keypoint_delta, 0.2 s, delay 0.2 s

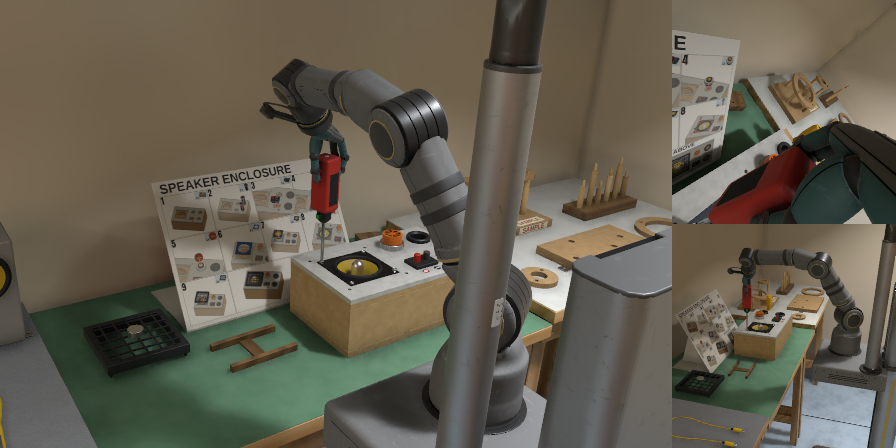R 1 417 1256, 0 100 0, 65 0 76, 36, tips 12 12 104, 19 61 105, 5 61 105. Base. Camera 729, 2 38 92, 100 -5 0

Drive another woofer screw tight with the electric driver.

R500506500511500510491500488t502527493i499487497m499488496 B500500500
